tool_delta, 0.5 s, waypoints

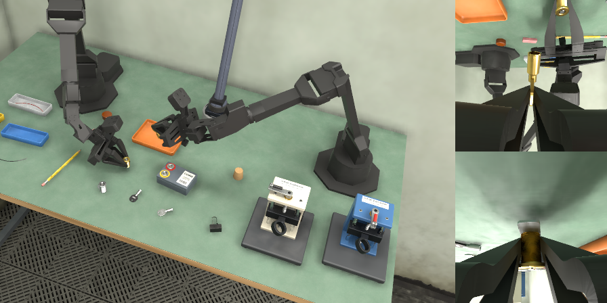R -210 1076 998, 74 66 -14, 17 1 98, 17. L -121 931 1009, -81 40 43, -49 -6 -87, 1. Camera 1106, 7 71 70, 100 -9 0

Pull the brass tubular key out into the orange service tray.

R509498508500500500490 L512459517518532517499
